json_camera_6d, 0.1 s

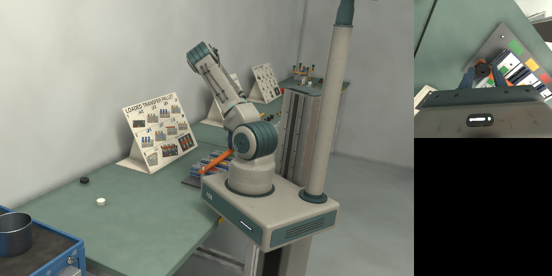R 116 34 1740, -6 94 33, 30 33 -90, 42. Base. Camera 691, 7 -94 -33
{"arm": {"position": [0.116, 0.034, 1.740], "rotation": [0.952, -0.047, 0.304, 0.302, 0.328, -0.895], "gripper": 0.042}, "base": [0.000, 0.000, 0.000]}

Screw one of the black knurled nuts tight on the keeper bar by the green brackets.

{"arm": {"position": [0.116, 0.034, 1.740], "rotation": [0.673, -0.208, 0.709, 0.737, 0.263, -0.623], "gripper": 0.042}, "base": [0.000, 0.000, 0.000]}
